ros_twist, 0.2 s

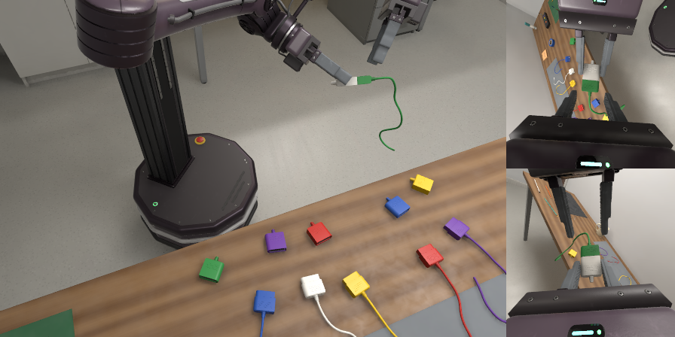R 525 -174 239, 92 -11 -38, 16 -78 61, 38. L 573 -136 274, -10 -63 -77, -16 77 -61, 52. Camera 599 -803 710, -24 58 -78, 92 39 1

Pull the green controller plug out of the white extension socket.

right_twist: {linear: {x: 0.000, y: 0.000, z: 0.000}, angular: {x: 0.00, y: 0.00, z: 0.00}}
right_gripper: {position: 0.000}
left_twist: {linear: {x: -0.010, y: -0.034, z: -0.038}, angular: {x: 0.00, y: 0.00, z: 0.00}}
left_gripper: {position: 0.052}
